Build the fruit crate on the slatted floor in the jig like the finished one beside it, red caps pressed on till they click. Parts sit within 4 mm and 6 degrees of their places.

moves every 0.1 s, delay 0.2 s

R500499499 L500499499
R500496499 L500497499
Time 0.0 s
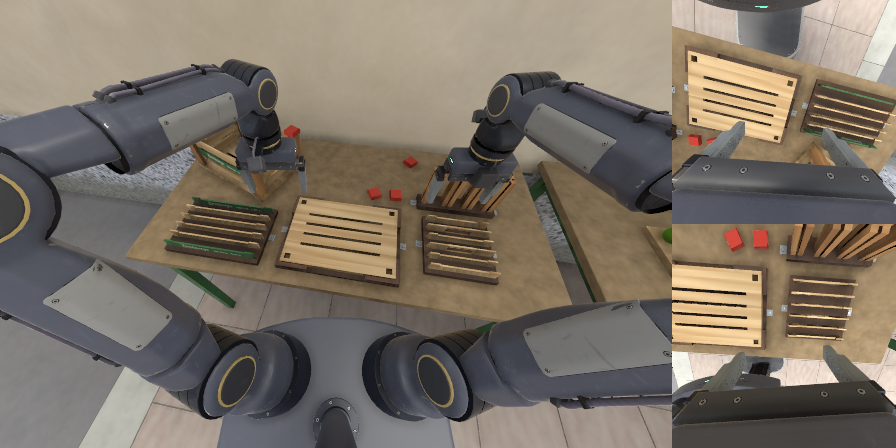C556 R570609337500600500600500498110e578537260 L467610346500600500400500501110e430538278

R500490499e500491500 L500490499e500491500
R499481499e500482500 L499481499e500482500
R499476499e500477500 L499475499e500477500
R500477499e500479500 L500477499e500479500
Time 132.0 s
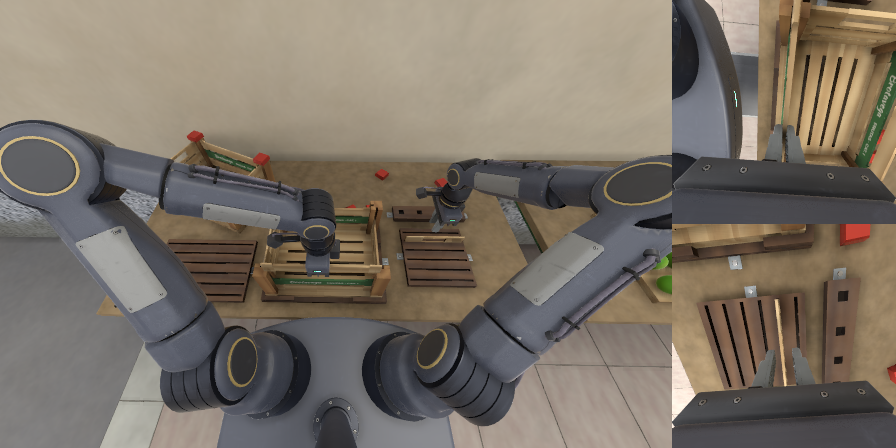C556 R581666356500600500502500600023e599561295 L491645310500600500502500600005e421553303

hold
R503504498 L499507499
R508511497 L499516499
R513522495 L500526499e505512518
R514529495 L500530499e507514521
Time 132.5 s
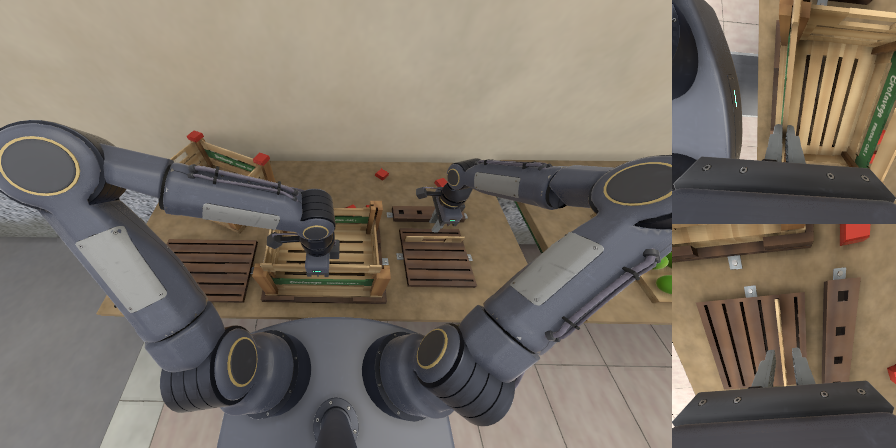C556 R582667356500600500502500600023e599561295 L491646310500600500502500600005e421553303

R510533496e511520510 L500523499
R505531498 L500511499
R501523498
R500513499500500500476 L499501499500500499519
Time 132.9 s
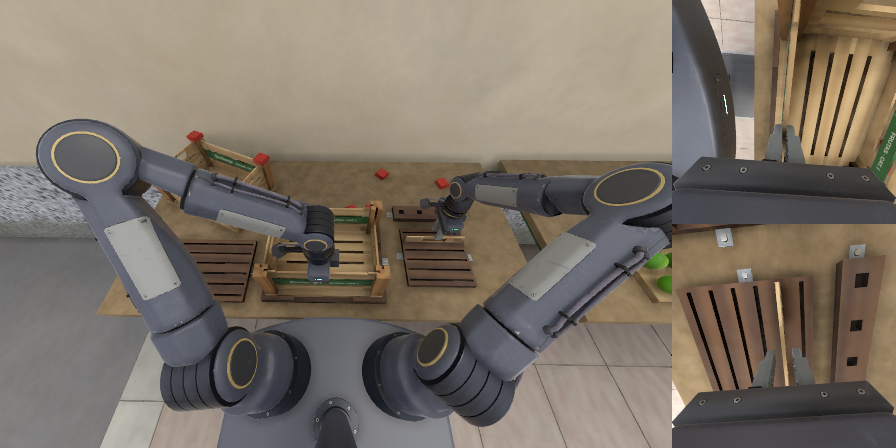C556 R587678354500600500502500600023e603567298 L491657310500600500502500600005e424558310

R499505499
R500502499
R500500499
hold
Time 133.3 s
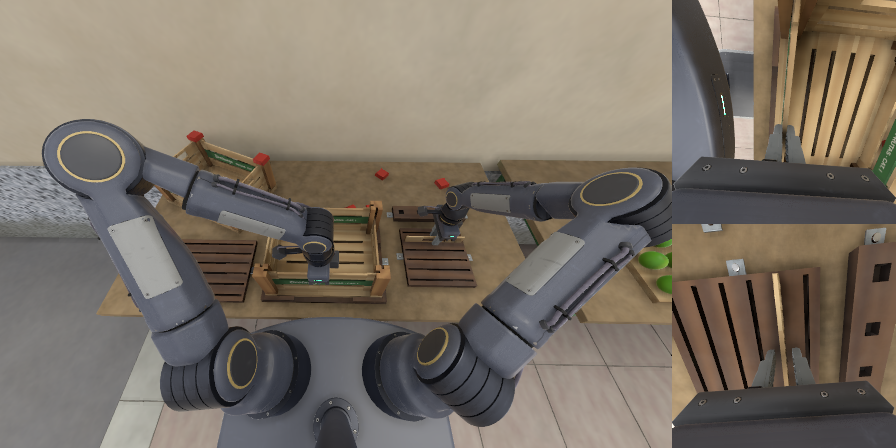C556 R587685354500600500503500600019e604572301 L491658310500600500502500600005e424558311

hold
hold
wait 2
R499492499 L499491499
R499482499 L500482500
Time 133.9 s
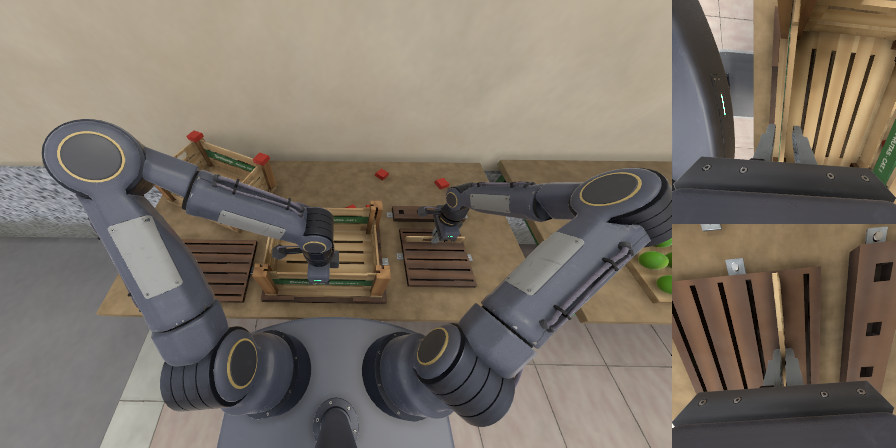C556 R587686354500600500503500600004e604572301 L491658310500600500502500600024e424558311

R497469499500502500500 L501473505500499500500
R495460498500504500500 L503468513500498499540
R490460497500509500500 L507472525500496498500
R485466495500514499500 L510482536500494498500e500507509
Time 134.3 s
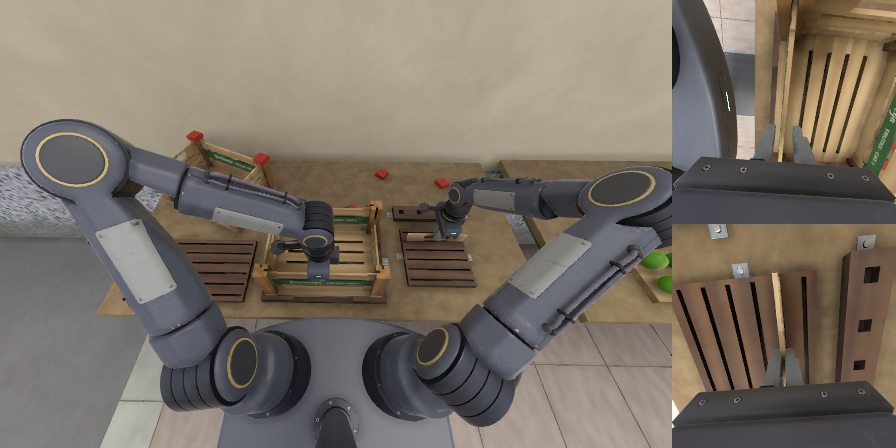C556 R587679354500600500504500600004e603568298 L492652311501600500501500600024e422556307

R482471495500518499500 L513491546500493498500e505514519
R481472494500520499500 L515497553501493497500e509517524
R481473493499520500500 L516499555501493497500e512519525
R481473492499519500500 L515500555501493497500
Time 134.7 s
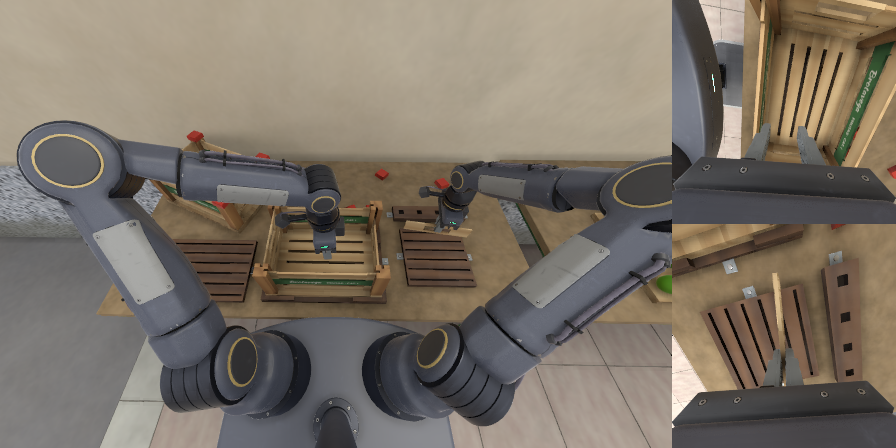C556 R582664352501600500522500598004e598558292 L496643326504600499494501600045e422557309

R481474493500519500500 L515500554501493497500
R480473493500520499500 L516500556502493497500
R481474493499520499500 L516500555502493497500
R481474493499520500500 L516500555501493497500e523524522
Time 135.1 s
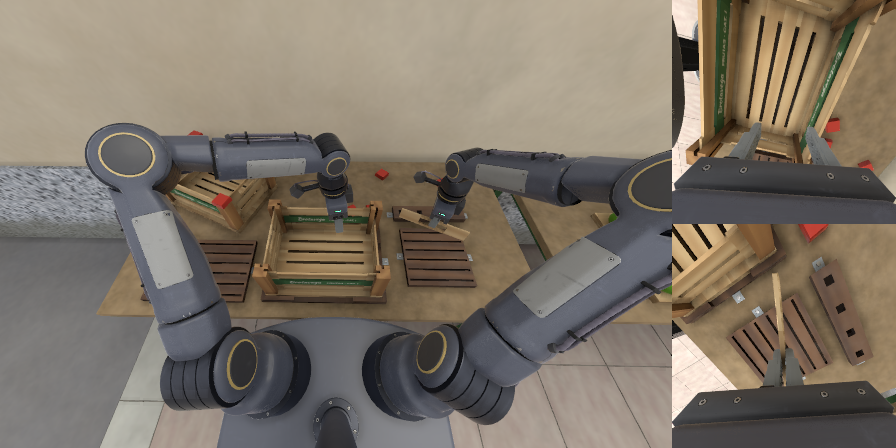C556 R574653350501600500549500587004e592551287 L503643349508600500484501599064e428565319

R480475493499519500500 L516500554501493497500e526526521
R478479492499519500500 L515503552502493497500e528525519
R476484491500519499500 L513511545502493497500e526524516
R474489491500519499500 L510521534502493497500e520524513
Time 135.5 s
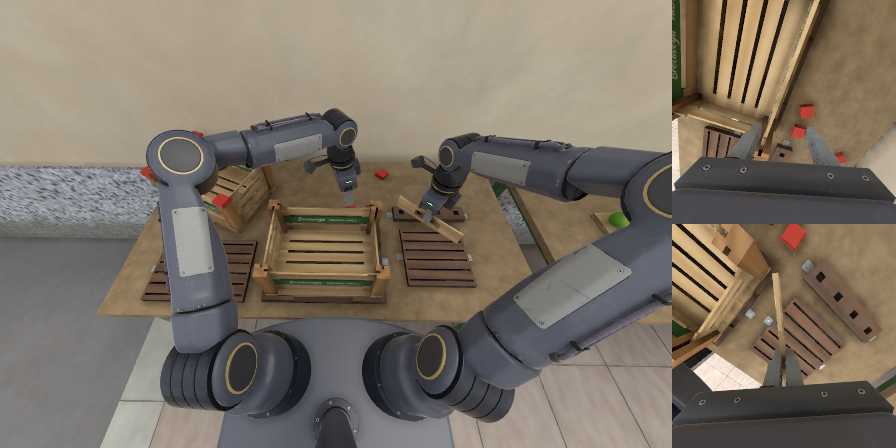C556 R566642347502600498572500569004e587546283 L510643372512599502474501597064e438575327

R471494490499520500500 L507534522502493497500e510525511
R469497490499520500500 L504544512502493497500
R468499489499519500500 L502549505502494497500
R468499489500519500500 L500549501502494497500
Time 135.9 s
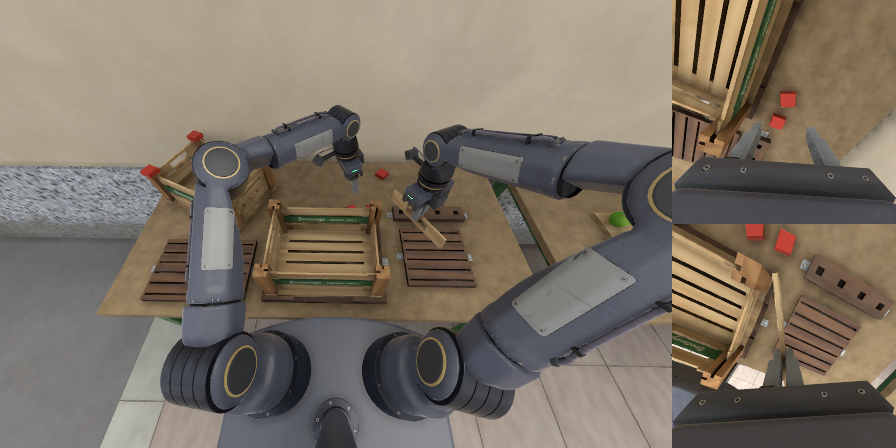C556 R555638344502600497589500546004e583544282 L514652388515599505464501593064e447585333

R469499489500520500500 L500538499502495498500
R470500490499519500500 L500524498
R474501491499516500500 L500511499501499499500
R479503493500513500500
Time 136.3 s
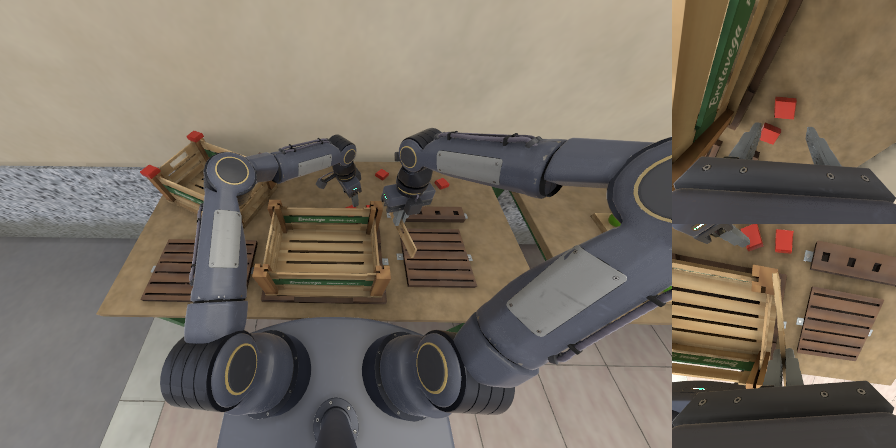C556 R542637340501600496598500519004e579543283 L515672389518598508456501590064e446593336

R486505494500509501500
R491506496500505501500
R496505498500502500500
R499504499
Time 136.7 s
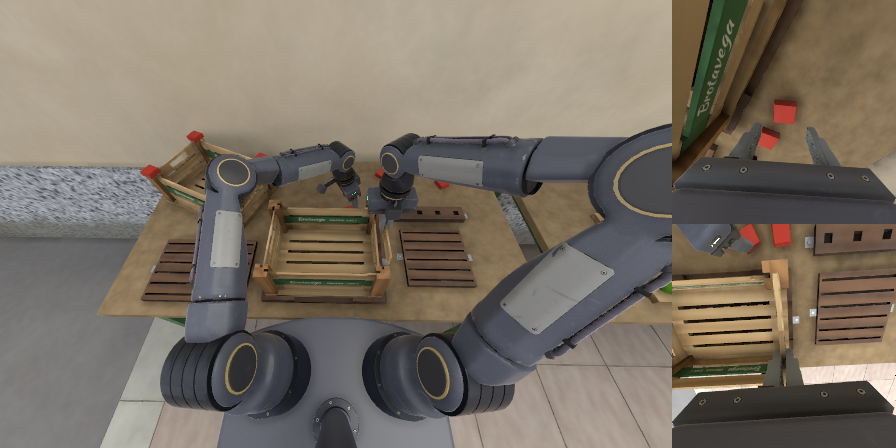C556 R533639337500600495600500500004e576543286 L515675389519598509455500590064e446594336

hold
hold
hold
hold
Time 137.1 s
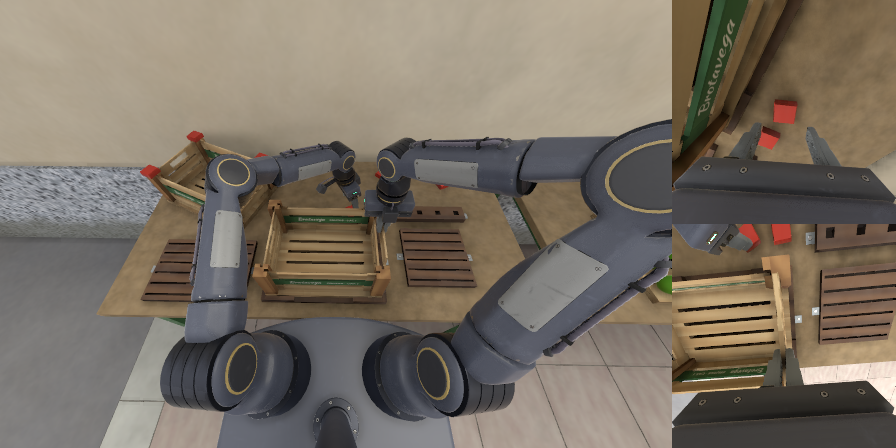C556 R532641337500600495600500498004e575543287 L515675389519598509455500590064e446594336

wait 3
R500501499
R500503499
R500505499
R499505499
R499504500
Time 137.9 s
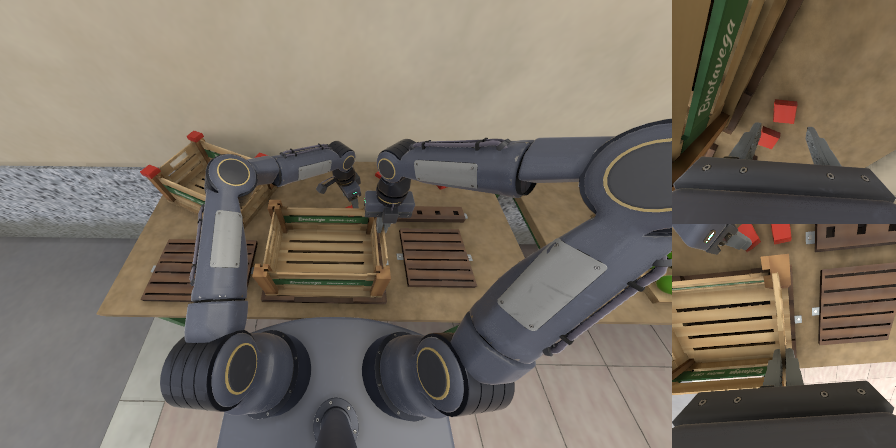C556 R532642337500600495600500498004e575543287 L515675389519598509455500590064e446594336

R500502501
R500502501502500500500
R500503499504500500500
R499503498504500500500
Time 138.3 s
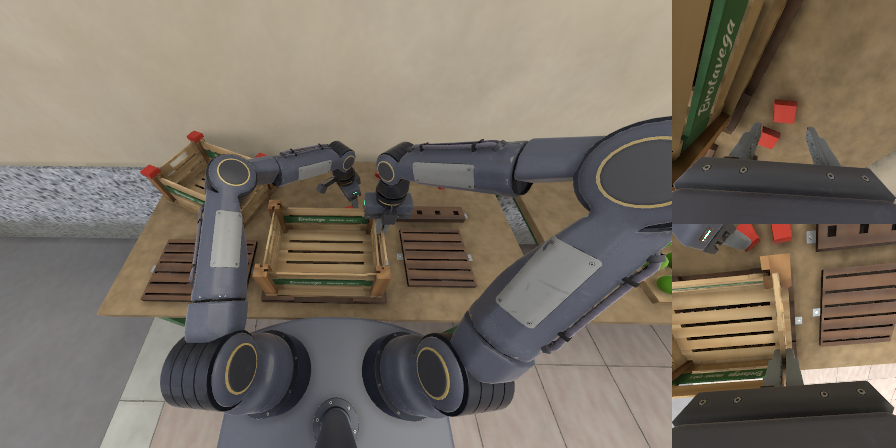C556 R532644337500600495600500498004e575544289 L515675389519598509455500590064e446594336

R499503497503500500500
hold
hold
hold
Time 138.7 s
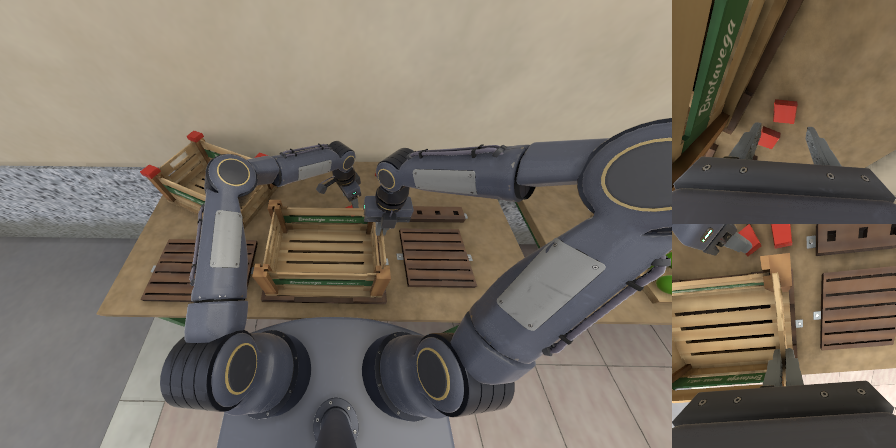C556 R532645337500600500600500498004e575543288 L515675389519598509455500590064e446594336

hold
R500507499 L501508500
R500516499 L502518501500501500500
R500526499e500509518 L504531501e507523506
R500529499 L504536502500501500500e508528506
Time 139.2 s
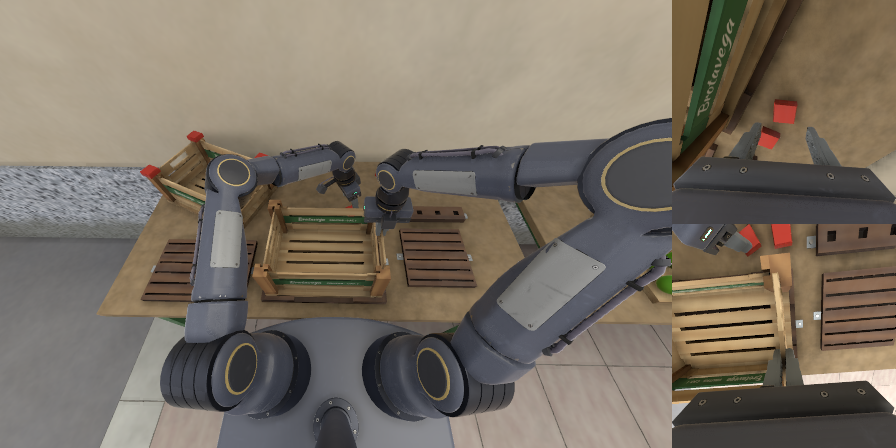C556 R532646337500600500600500498004e575544288 L515676390519598509455500590064e446595337

R500522499 L502531501500501500500
R499512499501500500519 L500519500501501500467
L499508499
R500501498500500500500 L499503498500500500500
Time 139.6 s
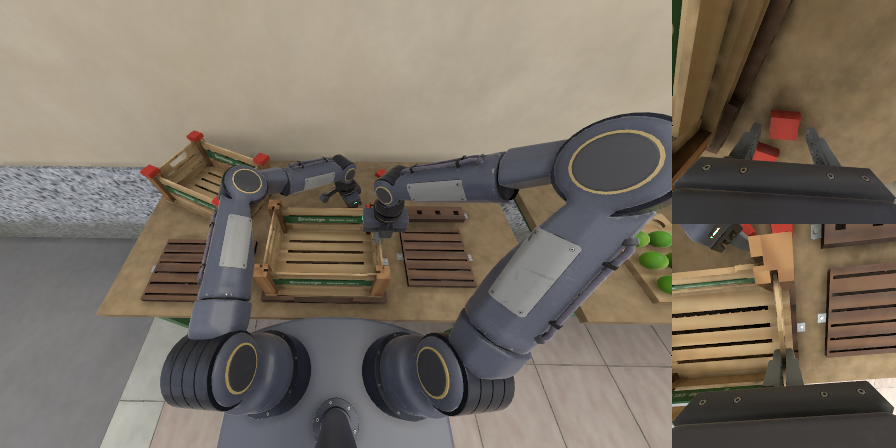C556 R532657337500600500600500498004e574547295 L517689390519598508457501590064e449604338

hold
hold
L500499499
hold
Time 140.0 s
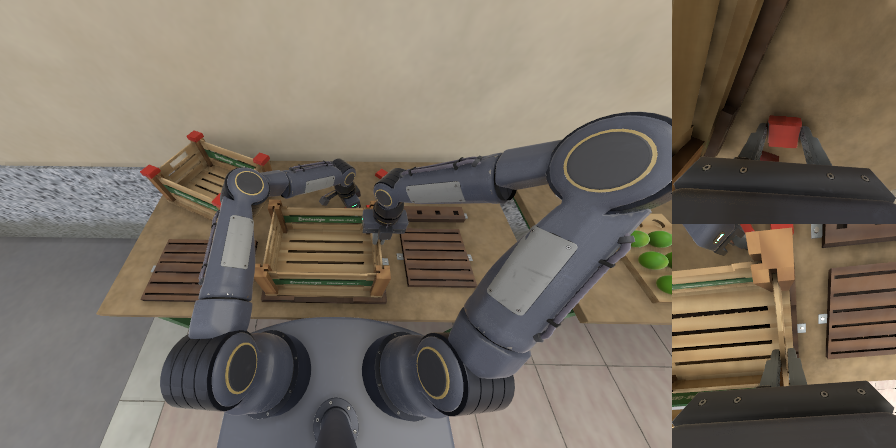C556 R532658337500600500600500498017e574547296 L517692390519598509457500590043e449605339

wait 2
R499491499 L500492499
R500482500 L500483499
R502472502501500500500 L500468499
R507468506502500500500 L498457499
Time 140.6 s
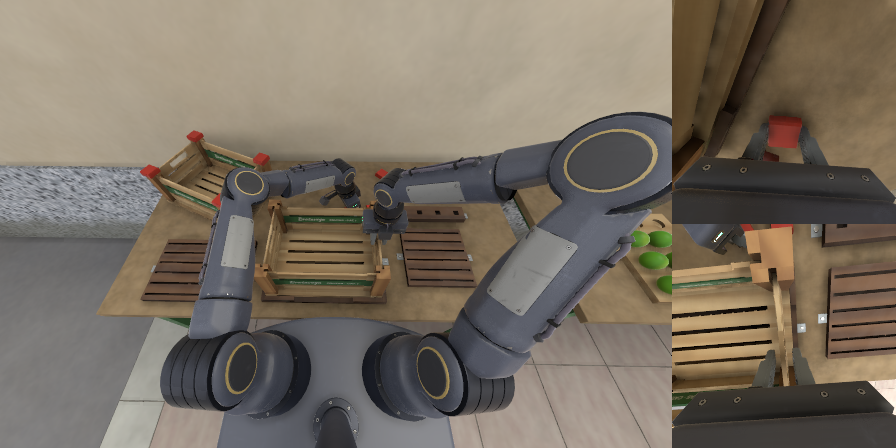C556 R532657337500600500600500498023e574547295 L517691390519598509457500590042e449605338

R517477516504499500500 L495450497500501501500
R526493526506498500540 L490451495500503501500e488475493
R534506535508498500540 L482454492500505501500e480476491
R537512538509498500540 L473459489501506502500e475475489
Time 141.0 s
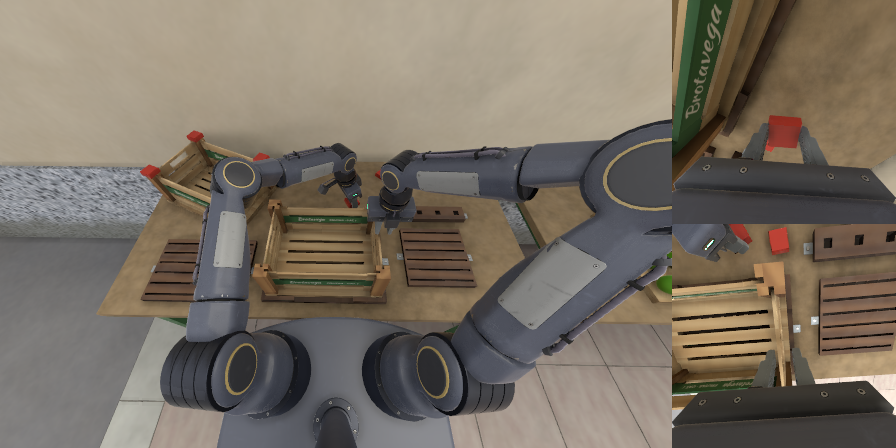C556 R536646340500600503600500498023e577544288 L516675390519598509458500591042e447595337

R538514538510498500540 L467461486501507503500
R538513538510498500533 L463463484501508503500
R538514538510498500500 L461466483501509503500
R539514539510498500500 L459468483501510503500
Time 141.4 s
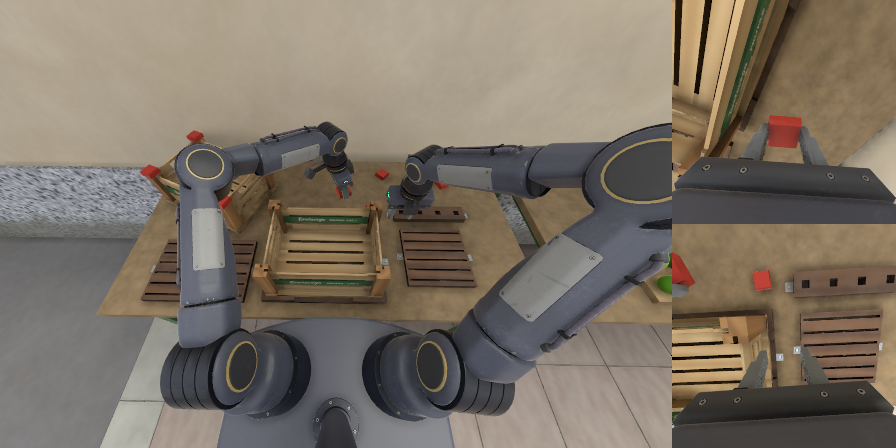C556 R551650356499599515600501501053e581547290 L506656386517598509466497594042e437583331

R538513539510497500500 L458475483501510503500
R538513539510497500500 L456482482501509503500e466487477
R539514539511498500500 L452489480501509503500
R538513538511498501500 L450496479501509502500
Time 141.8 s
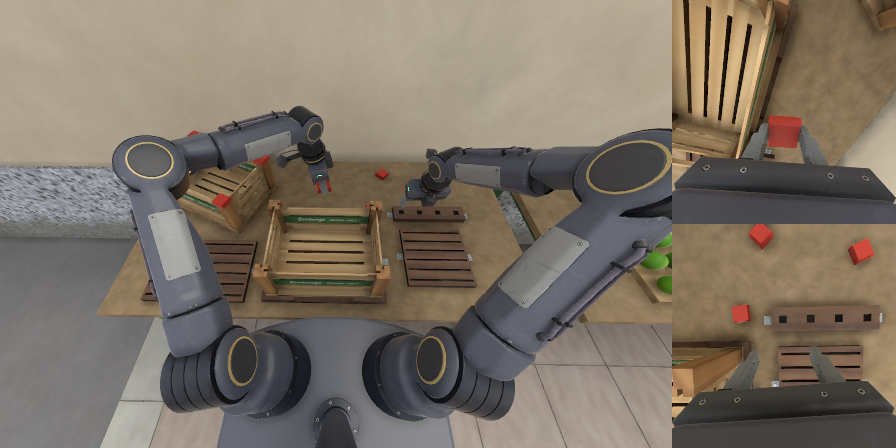C556 R567656372498596529600500505072e587553295 L489644379514599509479494598042e423573322

R538513538510498501500 L451500479502509502500
R538513539510498501500 L453502480502509502500
R537513539510498501500e526538512 L460503483501508502500
R538513540510498501500 L468505487501506502500
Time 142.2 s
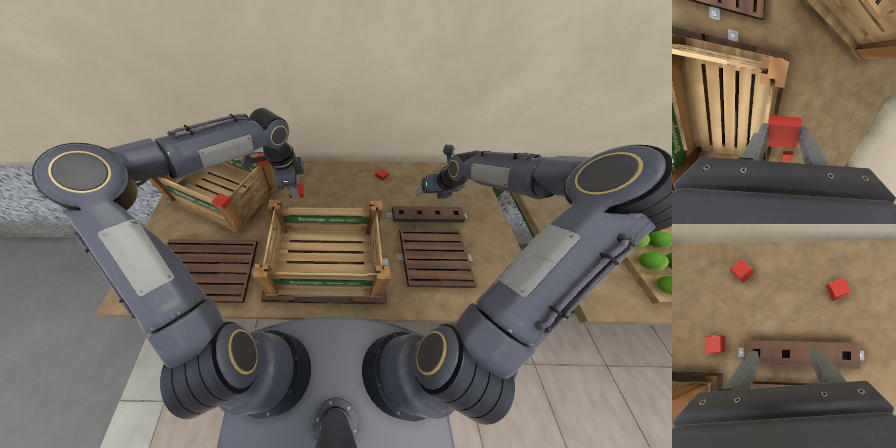C556 R584662389496591542600500509072e596563301 L468641371512599510493491599042e408568310

R538513540510498501500 L480506491501504502500e488502489
R536512539510498501500 L489506495e492504496
R535511537510498501500 L495505498e497503500
R534511535510498502500 L498503499
